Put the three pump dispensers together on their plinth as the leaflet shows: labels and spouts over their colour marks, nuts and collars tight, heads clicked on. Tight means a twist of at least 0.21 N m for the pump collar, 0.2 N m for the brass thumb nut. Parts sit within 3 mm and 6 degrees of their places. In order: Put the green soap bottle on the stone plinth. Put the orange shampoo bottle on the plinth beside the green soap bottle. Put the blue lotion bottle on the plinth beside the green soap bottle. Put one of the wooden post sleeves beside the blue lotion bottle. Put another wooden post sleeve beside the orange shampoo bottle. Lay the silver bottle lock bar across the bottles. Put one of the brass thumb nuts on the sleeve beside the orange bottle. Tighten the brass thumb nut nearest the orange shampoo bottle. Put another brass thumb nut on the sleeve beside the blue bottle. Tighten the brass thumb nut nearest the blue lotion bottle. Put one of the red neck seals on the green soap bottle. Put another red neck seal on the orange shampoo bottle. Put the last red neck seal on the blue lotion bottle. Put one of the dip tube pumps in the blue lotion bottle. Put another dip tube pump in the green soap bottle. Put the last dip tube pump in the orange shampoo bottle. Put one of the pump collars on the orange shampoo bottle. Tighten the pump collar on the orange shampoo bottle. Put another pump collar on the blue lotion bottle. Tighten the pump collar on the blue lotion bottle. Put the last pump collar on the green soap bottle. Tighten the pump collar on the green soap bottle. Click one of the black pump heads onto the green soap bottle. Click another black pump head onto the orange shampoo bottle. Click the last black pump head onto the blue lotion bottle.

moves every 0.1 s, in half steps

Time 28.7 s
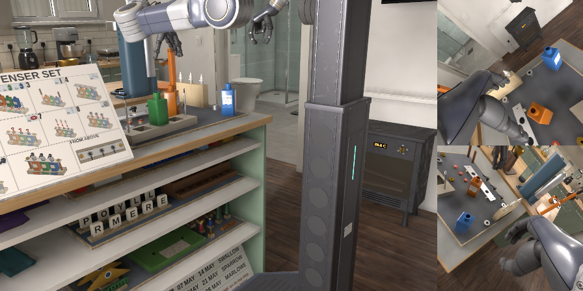C519 R541521634500600500407500537034t515522624i524572626m506571625r490540566l479539559e628515617 L450530614500600500428500431096t515512623i521394624m504394625r487393622l472396602e439500525

Li501500500r500505501
Lm501500500r500528499l501515506
Li502500500m502500500r501560478l505546502
Lr502560452l507564478
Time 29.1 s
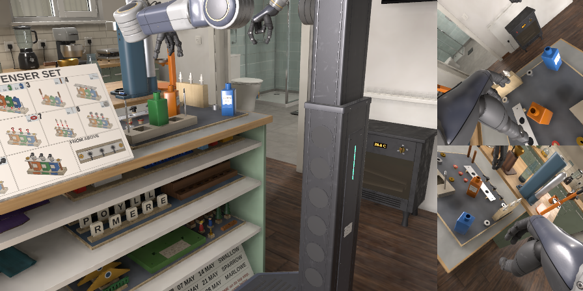C519 R541521634500600500407500537034t515522624i524572626m506571625r490540566l479539559e628515617 L450530614500600500428500431096t515512623i523394624m505394625r486439613l474427609e439500525

Lr503536447l506549454
Lr502509465l503521458
Ll500500478
Ll500498493
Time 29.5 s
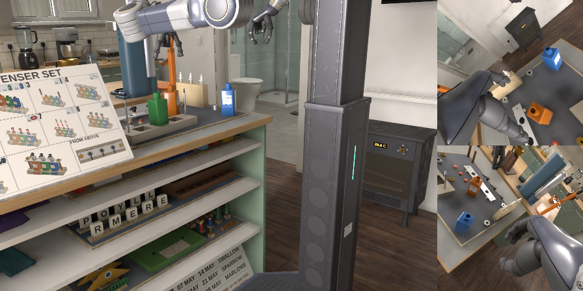C519 R541521634500600500407500537034t515522624i524572626m506571625r490540566l479539559e628515617 L450530614500600500428500431096t515512623i523394624m506394625r490460567l478461563e439500525

L500500496t500494501i501510501m500507500r500500499l501499496
L500502496t500488501i501515501m500512500
L500508496t500489501i500514501m500512500
L502514496t500487500i500511500m500512500
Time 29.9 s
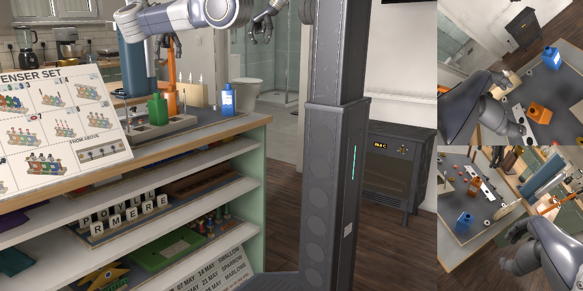C519 R542521634500600500407500537034t515522624i524572626m506571625r490540566l479539559e628515617 L450531614500600500428500431081t515502624i524408625m506404625r490460566l479461559e439500525

L502520498t500487500i500512500m500512500
L500526498500498500500t500487500i500511500m500512500
L500534496t500487500i500511500m500512500
L502540496t500489500i500505500m500512500
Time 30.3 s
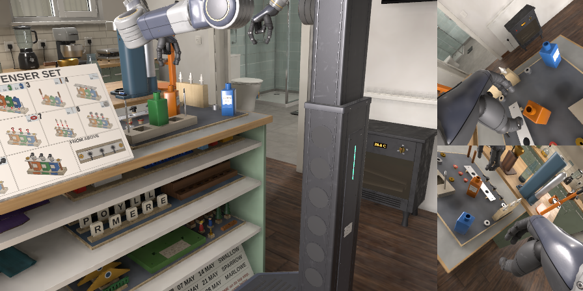C519 R542521634500600500407500537034t515522624i524572626m506571625r490540566l479539559e628515617 L450538614500600500429500430049t515485624i524423626m506420625r490460566l479461559e439504524

L500542496500500500500t500497500i500505500m500505500
L500544496t500498500m500504500
L500542496t500501500i500502500e502516496
L502538496500498500500t500492499i500504499m500505499r500500499l500500499
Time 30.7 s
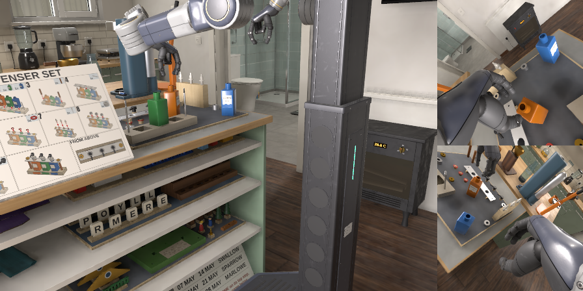C519 R541521634500600500407500537034t515522624i524572626m506571625r490540566l479539559e628515617 L450548614500600500429500430042t515482624i524426626m506426625r490460566l479461559e440509524

L502532496t500499500i500501500m501500500r500499500l500500501
L502526496t500492499i500504499m500504499r500500499l500500499
L500518496t500501500i500499500m500499500r500500501l500500501
L500512496
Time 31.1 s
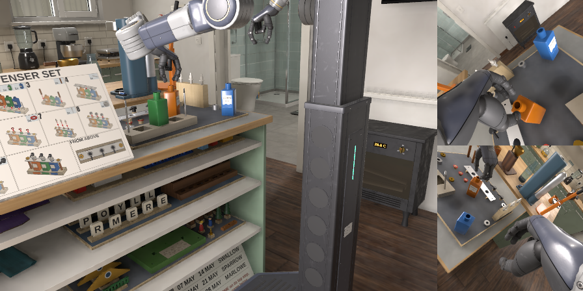C519 R541521634500600500407500537034t515522624i524572626m506571625r490540566l479539559e628515617 L450553614500600500429500429034t515477624i524429625m506428625r490460566l478461559e440512523

hold
L500500498
hold
hold
L502506498t500499500i500502500m500502500
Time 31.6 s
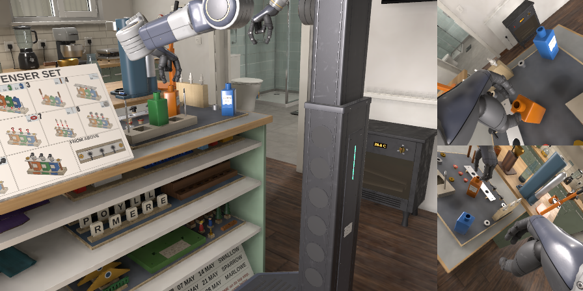C519 R541521634500600500407500537034t515522624i524572626m506571625r490540566l479539559e628515617 L450553614500600500429500429037t515479624i524427625m506427625r490460566l478461560e440512523

L502514498t500497500i500501500m500501500r500500499l501500499
L500522498t500493499i500503499m500503499r500500498l501500498
L500522498t500496500i500504500m500504500r500500499l501500500
L502520498t500497501m500504501
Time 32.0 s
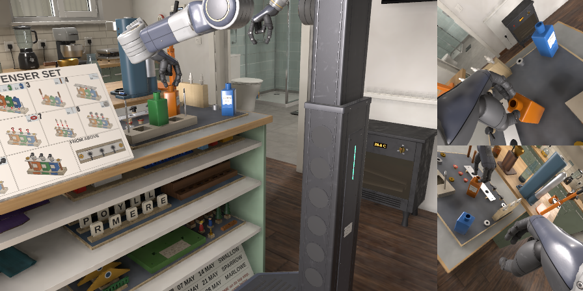C519 R541521634500600500407500537034t515522624i524572626m506571625r490540566l479539559e628515617 L450558614500600500429500429028t515474624i524431625m506431624r490460565l479461559e441514523

L502516496t500502501i500500501m500500501r500500501l500500501
L500508496t500497500i500501500m500501500
Lt500500499i500499500
Lt500495499i500502499m500503499r500500499l500500499
Lt500498500i500503500m500503500r500499500l500501500
